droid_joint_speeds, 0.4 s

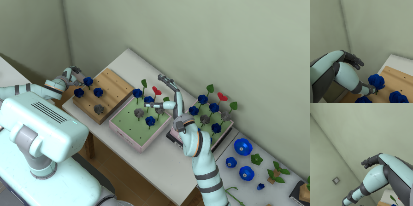R joints 42 59 -14 130 -99 40 -110, 371 -66 591, -24 96 -11, 96 26 12, 81, tips 13 -10 103, 18 89 104, 3 90 105. L joints -2 51 -26 117 12 -72 144, 431 343 154, 57 -29 -76, -51 -86 -5, 54, tips 13 -6 105, 18 -72 106, 3 -73 105. Torso joints 380. Base. Camera -125 -348 1537, 43 23 -87, 63 -77 10

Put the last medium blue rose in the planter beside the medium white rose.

[0.00, 0.00, 0.00, 0.00, 0.00, 0.00, 0.00, 0.00, 0.000, 0.000, 0.000, 0.000, 0.000, 0.000, 0.000, 0.000, 0.000, 0.05, -0.06, -0.04, -0.08, -0.05, 0.03, -0.01, 0.33, 0.000, 0.000, 0.000, 0.000, 0.000, 0.000, 0.000, 0.000, 0.000, 0.000, 0.000, 0.000, 0.000]
